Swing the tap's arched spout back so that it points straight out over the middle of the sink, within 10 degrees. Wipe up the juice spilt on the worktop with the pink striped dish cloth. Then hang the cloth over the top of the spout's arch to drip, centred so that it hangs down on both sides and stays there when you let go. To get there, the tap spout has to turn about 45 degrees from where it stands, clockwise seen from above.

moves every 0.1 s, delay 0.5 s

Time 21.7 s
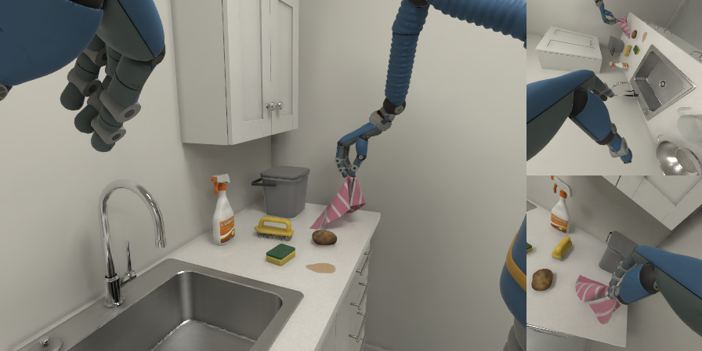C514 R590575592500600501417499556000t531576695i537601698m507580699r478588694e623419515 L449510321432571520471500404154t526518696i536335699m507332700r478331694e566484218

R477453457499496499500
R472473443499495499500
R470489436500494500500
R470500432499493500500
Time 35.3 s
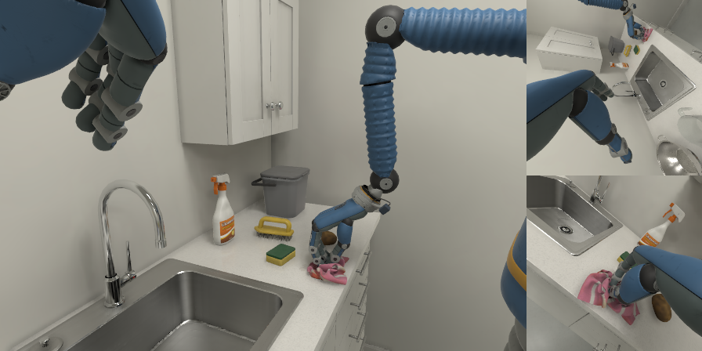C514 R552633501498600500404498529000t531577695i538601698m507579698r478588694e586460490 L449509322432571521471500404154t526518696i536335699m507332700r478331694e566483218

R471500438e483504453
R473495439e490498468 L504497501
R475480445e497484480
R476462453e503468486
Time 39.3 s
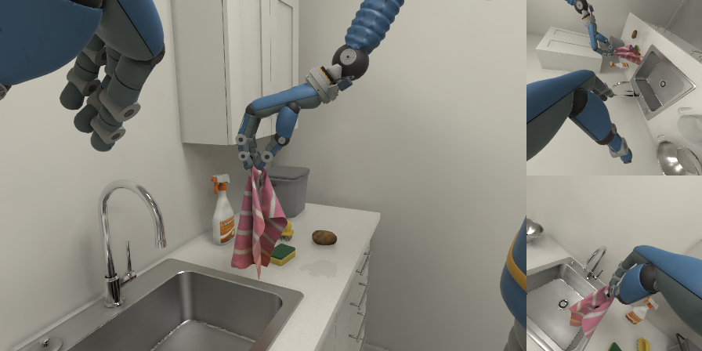C514 R497542455475597505405474520000t531577695i537601698m507579698r478588694e610397452 L449510321432571521471500404154t526518696i536335699m507332700r478331694e566483218

hold
hold
hold
hold
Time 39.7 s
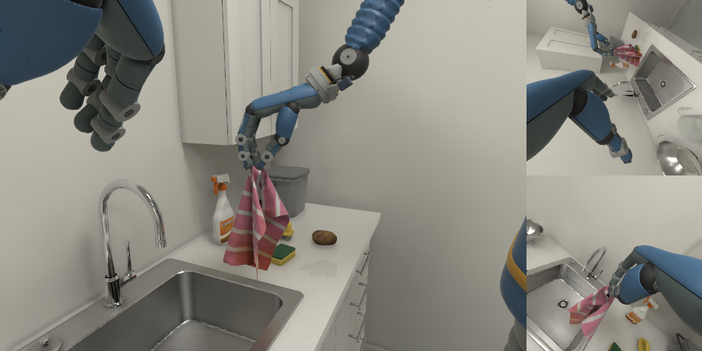C514 R497542455475597505405474520000t531577695i537601698m507579698r478588694e610397452 L449510321432571521471500404154t526518696i536335699m507332700r478331694e566483218

hold
hold
hold
hold
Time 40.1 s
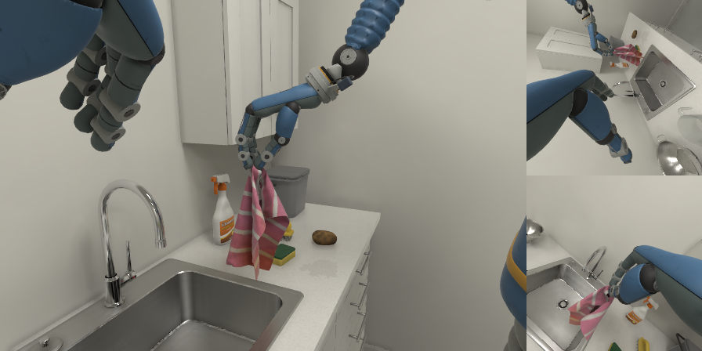C514 R497542455475597505405474520000t531577695i537601698m507579698r478588694e610397452 L449509321432571521471500404154t526518696i536335699m507332700r478331694e566483218

hold
hold
hold
hold
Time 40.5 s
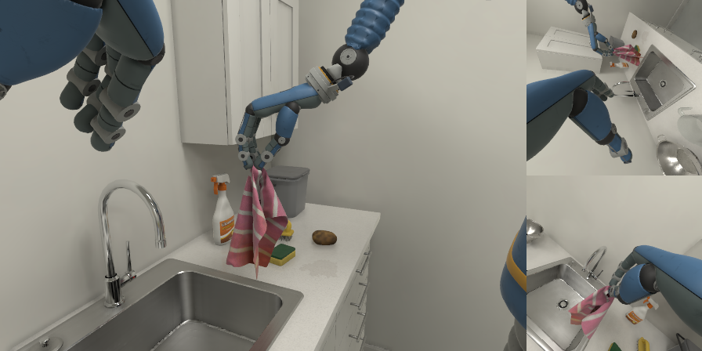C514 R497542455475597505405474520000t531577695i537601698m507579698r478588694e610397452 L449509321432571521471500404154t526518696i536335699m507332700r478331694e566483218

hold
hold
hold
hold
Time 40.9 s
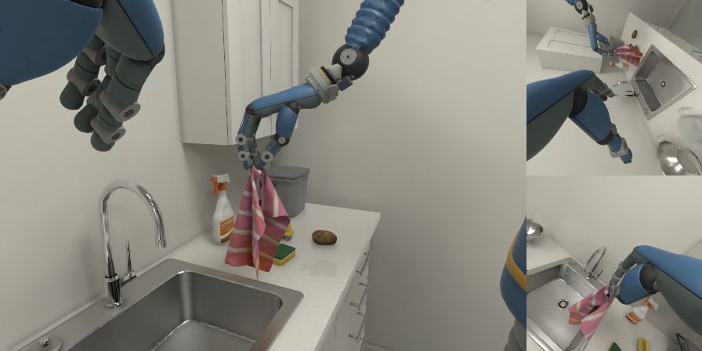C514 R497542455475597505405474520000t531577695i537601698m507579698r478588694e610397452 L449510321432571521471500404154t526518696i536335699m507332700r478331694e566483218

hold
hold
hold
hold
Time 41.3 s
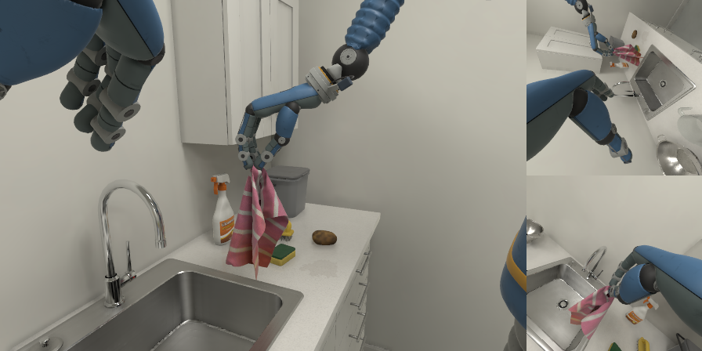C514 R497542455475597505405474520000t531577695i537601698m507579698r478588694e610397452 L449510321432571521471500404154t526518696i536335699m507332700r478331694e566483218

hold
hold
hold
hold
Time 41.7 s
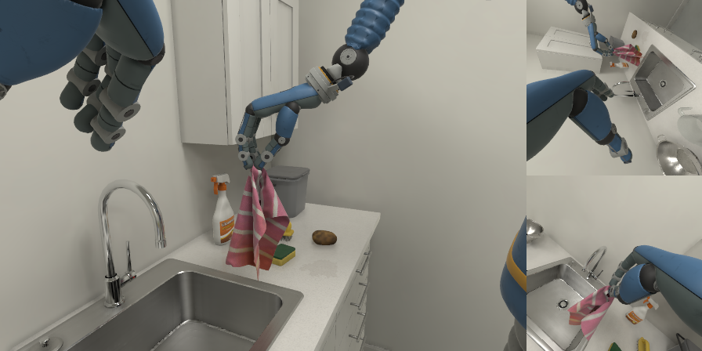C514 R497542455475597505405474520000t531577695i537601698m507579698r478588694e610397452 L449510321432571521471500404154t526518696i536335699m507332700r478331694e566483218

hold
hold
hold
hold
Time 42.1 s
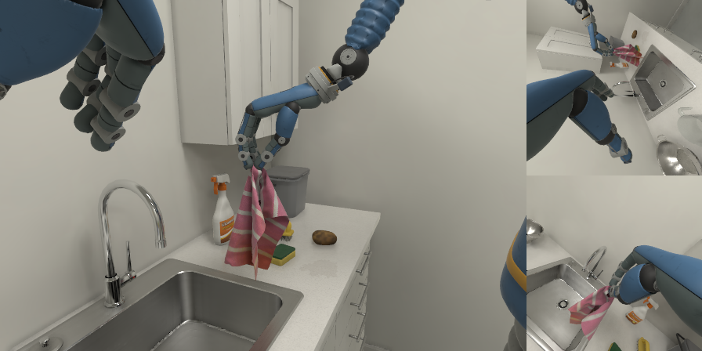C514 R497542455475597505405474520000t531577695i537601698m507579698r478588694e610397452 L449510321432571521471500404154t526518696i536335699m507332700r478331694e566483218

hold
hold
hold
hold
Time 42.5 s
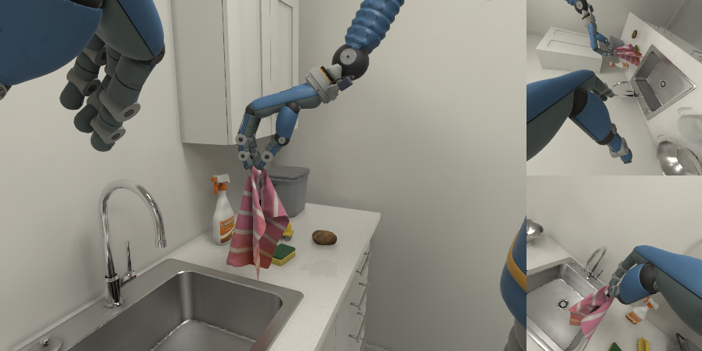C514 R497542455475597505405474520000t531577695i537601698m507579698r478588694e610397452 L449510321432571521471500404154t526518696i536335699m507332700r478331694e566483218

hold
hold
hold
hold
